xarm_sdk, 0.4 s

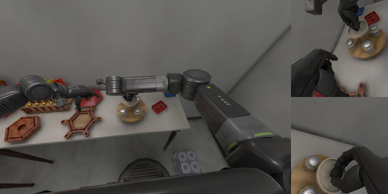R 474 50 167, 0 1 -100, 88 -47 0, 24, tips 17 27 125, 24 66 125, 6 66 125, -10 43 56, -22 42 51. L 425 258 203, 0 0 -100, -74 67 0, 72, tips 15 12 123, 16 -106 124, 7 -44 74, -10 -40 66, -22 -39 60. Base. Head -6 50. Camera 72 -6 654, 63 -6 -78, -10 -99 0
right.set_servo_cartesian([473.8, 49.6, 167.0, -179.8, -0.4, 61.8])
right.set_gripper_position(208)
right.move_thumb(16.7, 27.2, 124.6)
right.move_index(23.7, 65.8, 125.4)
right.move_middle(5.8, 65.5, 124.6)
right.move_ring(-10.1, 43.2, 55.7)
right.move_little(-22.1, 42.2, 50.6)
left.set_servo_cartesian([424.7, 258.1, 203.2, -179.9, 0.1, -132.2])
left.set_gripper_position(640)
left.move_thumb(14.9, 12.5, 122.9)
left.move_index(15.5, -105.6, 123.6)
left.move_middle(6.5, -43.9, 74.4)
left.move_ring(-10.1, -40.0, 66.1)
left.move_little(-21.6, -38.6, 59.8)
base.move(0.0, 0.0, 0.0)
head.move(-5.7, 50.2)

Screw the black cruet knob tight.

right.set_servo_cartesian([474.3, 51.1, 166.8, -180.1, -0.3, 62.8])
right.set_gripper_position(260)
right.move_thumb(13.8, 25.1, 123.8)
right.move_index(23.9, 68.2, 125.1)
right.move_middle(6.0, 69.1, 124.7)
right.move_ring(-10.2, 43.1, 56.2)
right.move_little(-21.5, 41.7, 51.0)
left.set_servo_cartesian([425.3, 258.8, 202.7, -179.9, 0.1, -132.1])
left.set_gripper_position(636)
left.move_thumb(15.6, 12.3, 123.6)
left.move_index(15.6, -105.7, 123.6)
left.move_middle(6.5, -43.9, 74.5)
left.move_ring(-10.2, -40.1, 65.5)
left.move_little(-21.3, -38.6, 59.8)
head.move(-5.7, 50.1)
